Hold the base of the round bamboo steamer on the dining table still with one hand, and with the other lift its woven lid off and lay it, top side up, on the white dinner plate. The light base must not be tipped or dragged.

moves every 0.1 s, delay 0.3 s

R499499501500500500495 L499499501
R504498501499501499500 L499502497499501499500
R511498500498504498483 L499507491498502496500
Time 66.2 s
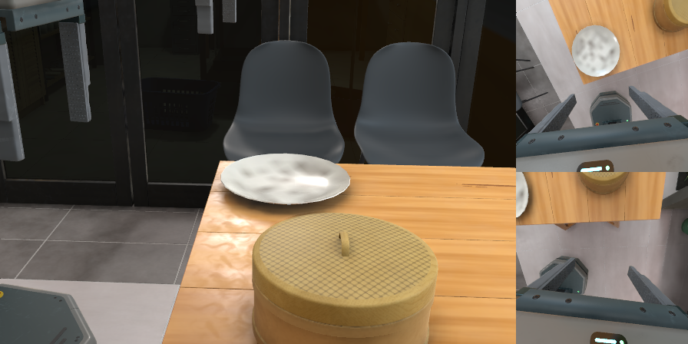C523 R444553409500600500477500403128e366498377 L485537510500600500477500403128e460483591

R525497499495508495500 L499516480496504492500
R539497497493512493487 L499526467493506488500
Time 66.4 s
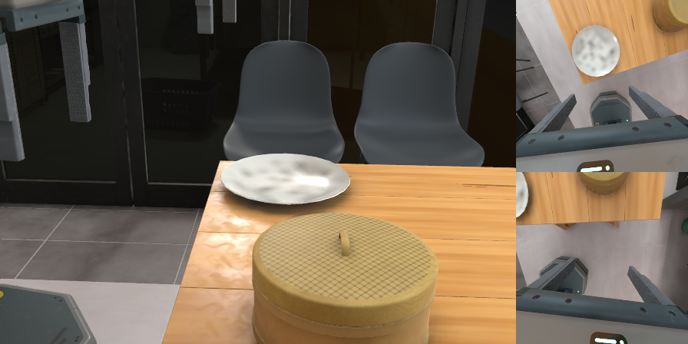C523 R444553409500600500477500403123e366498377 L485537510500600500477500403128e460483591

R552496496491515490500 L500534456491507485500
R560496495490518489487e541491520 L500539449490509482500
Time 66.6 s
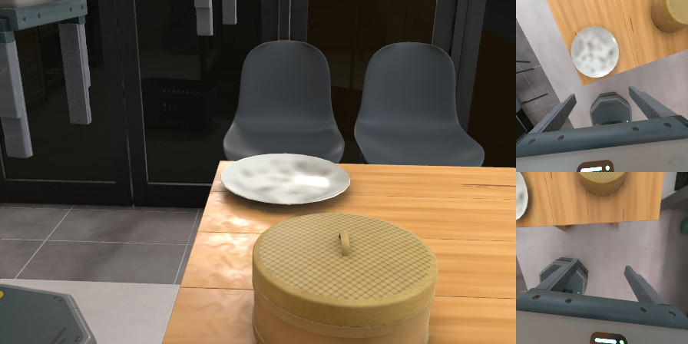C523 R446553409501600499476499403111e367498378 L485538509502600499476500403128e460483591

R564496495489519488500 L500540445489509481500
R566496494488520487487 L500541443489510480500e503522477
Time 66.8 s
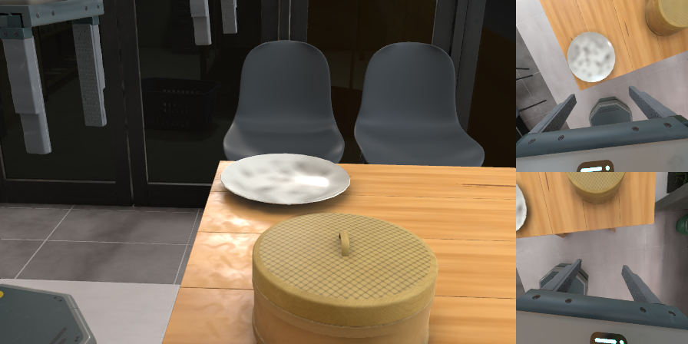C523 R452553408504600495469497405098e370497379 L485542504508600496473498404128e461484590

R566496494487520487500 L500540442488510480500e503525474
R566497493487520487487 L501541442488511480500e502527473
